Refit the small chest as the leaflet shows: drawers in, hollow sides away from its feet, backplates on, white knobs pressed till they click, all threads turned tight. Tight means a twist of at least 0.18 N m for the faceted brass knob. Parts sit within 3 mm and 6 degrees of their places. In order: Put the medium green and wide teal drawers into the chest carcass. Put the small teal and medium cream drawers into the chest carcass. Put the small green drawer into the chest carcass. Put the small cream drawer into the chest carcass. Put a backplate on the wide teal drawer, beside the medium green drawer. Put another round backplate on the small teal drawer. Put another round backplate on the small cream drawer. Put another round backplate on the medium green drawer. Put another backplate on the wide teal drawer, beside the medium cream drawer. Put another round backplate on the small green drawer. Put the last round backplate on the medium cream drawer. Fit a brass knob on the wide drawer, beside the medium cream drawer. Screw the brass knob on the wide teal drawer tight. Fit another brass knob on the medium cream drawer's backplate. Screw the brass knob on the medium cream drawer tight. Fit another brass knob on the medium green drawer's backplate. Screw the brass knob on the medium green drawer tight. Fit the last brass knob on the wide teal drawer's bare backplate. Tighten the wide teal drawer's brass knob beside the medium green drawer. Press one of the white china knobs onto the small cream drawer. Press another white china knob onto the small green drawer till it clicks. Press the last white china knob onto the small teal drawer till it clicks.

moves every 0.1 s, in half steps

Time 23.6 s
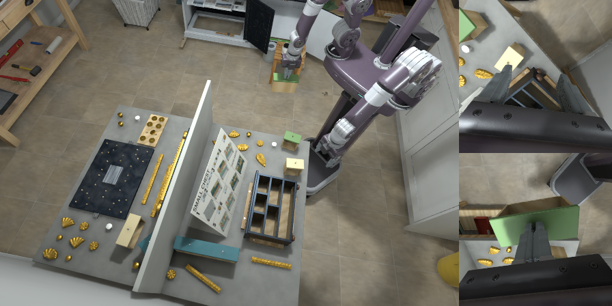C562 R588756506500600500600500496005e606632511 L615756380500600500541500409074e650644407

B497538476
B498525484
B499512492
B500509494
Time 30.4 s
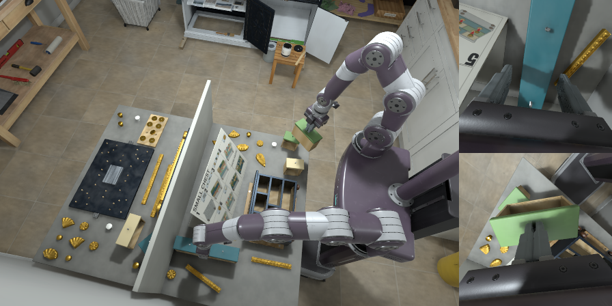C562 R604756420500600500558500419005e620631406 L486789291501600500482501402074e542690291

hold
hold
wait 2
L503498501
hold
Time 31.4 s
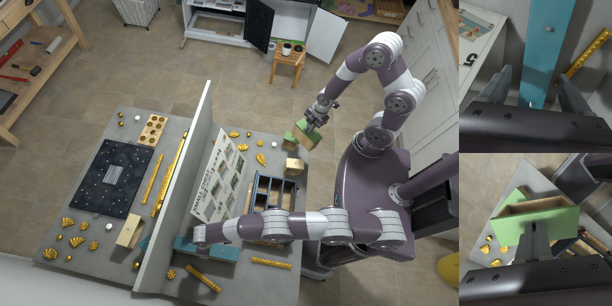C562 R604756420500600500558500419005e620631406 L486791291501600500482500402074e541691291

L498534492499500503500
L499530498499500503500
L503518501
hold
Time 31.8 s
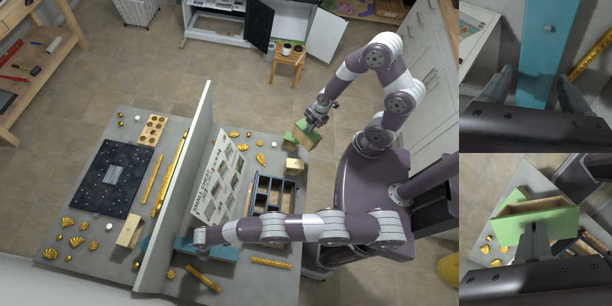C562 R604756420500600500558500419005e620631406 L485796290500600500482500402074e541698291

hold
L502496499
L502498499500500500466
L502498499
hold
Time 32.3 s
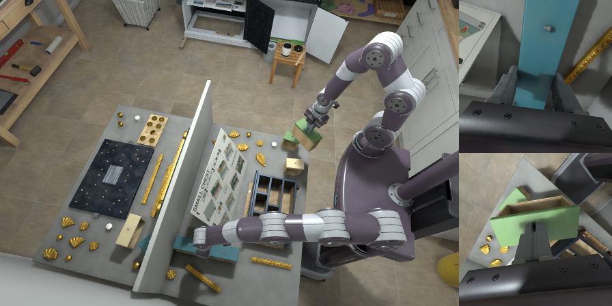C562 R604756420500600500558500419005e620631406 L485796290500600500482500402055e541698291

hold
L504494499
L520470498500498500500
L539444496
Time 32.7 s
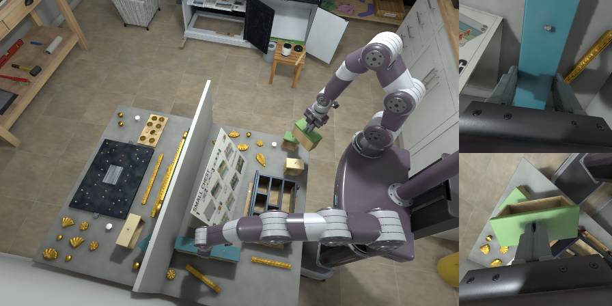C562 R604756420500600500558500419005e620632406 L487793290499600500483500402056e541694291

L560424498500496500500
L577418498500492500500
L587418502499488498500
L590422505499486498500
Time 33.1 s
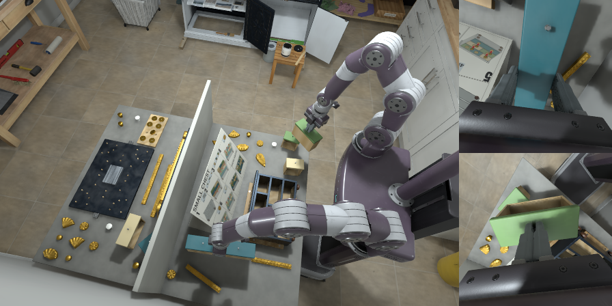C562 R605756420500600500558500419005e620631406 L503778290499600500489500401056e547669291

L591430509501482497500
L594434512501478497500
L597442521501470496500
L600450529499462496500
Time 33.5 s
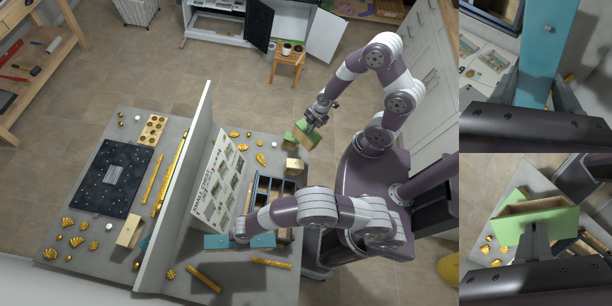C562 R604756420500600500558500419005e620632406 L522765294499600500508500400056e558650292

L601462539499454498500
L601474545501446497500
L599486554501438497500
L595494560501434497500
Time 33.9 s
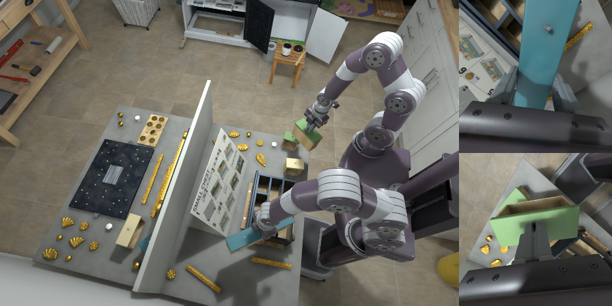C562 R604756420500600500558500419005e620632406 L542761304499600500547500412056e568640299

L590502566499432498500
L588510571500430500500
L586514573502430499500
L585516574502434499500
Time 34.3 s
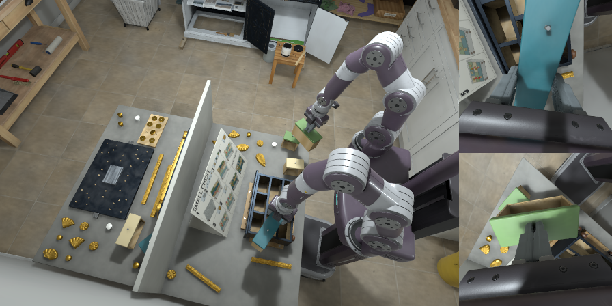C562 R604756420500600500558500419005e620632406 L559764319499600500584500446056e575639310

L585514574501438497500
L582512572502446499500
L570514562500462500500
L555516546500478500500
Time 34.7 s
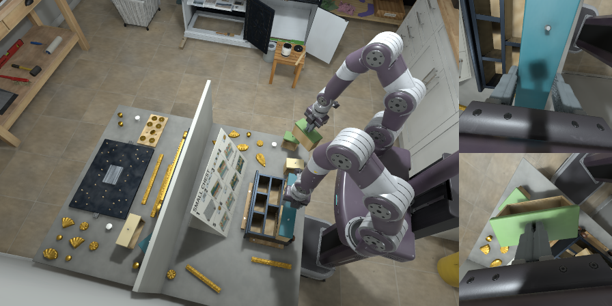C562 R605756420500600500558500419005e620632406 L575768333500600500597500476056e581641326

L529510526500490500500
hold
hold
hold
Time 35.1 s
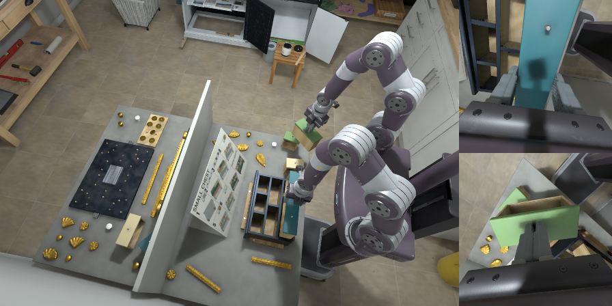C562 R604756420500600500559500419005e620632406 L577768335500600500598500479056e584642329

hold
hold
hold
hold
L503498497
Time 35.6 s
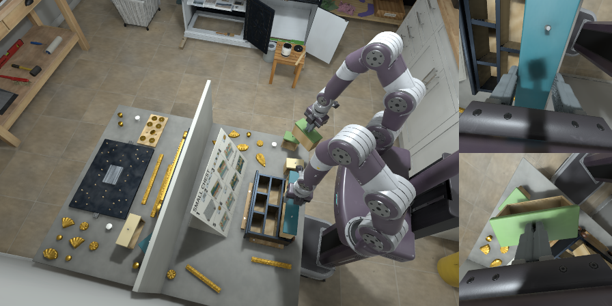C562 R604756420500600500558500419005e620632406 L577769335500600500598500479056e584642329

hold
hold
L502508499
L501518502500498500500
L500522500
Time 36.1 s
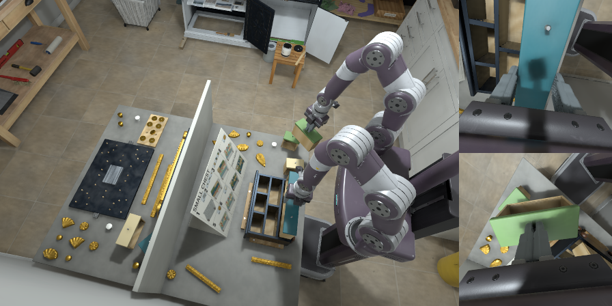C562 R604756420500600500558500419005e620632406 L577771336500600500598500479056e583644330

L502522499
L501522497
L501520497
L503510497
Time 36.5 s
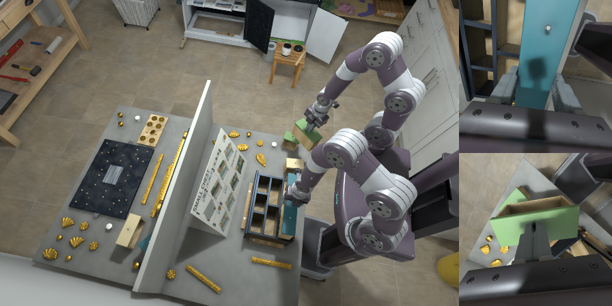C562 R604756420500600500558500419005e620632406 L577776336500600500598500479056e583649331

hold
hold
L503498497500500500500
hold
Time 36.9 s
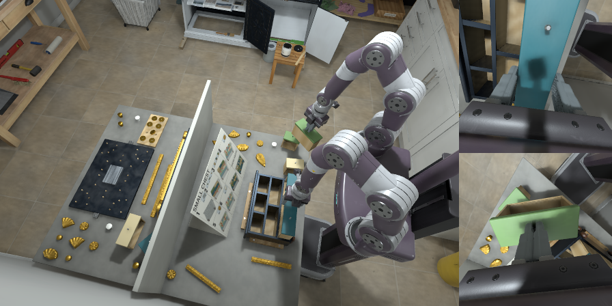C562 R604756420500600500558500419005e620632406 L577776336500600500598500479056e583650331

L501514497
Re498500501 L501540497e494542506
Re496500501 L501562497e489564512
Re496500501 L501570497e485570518
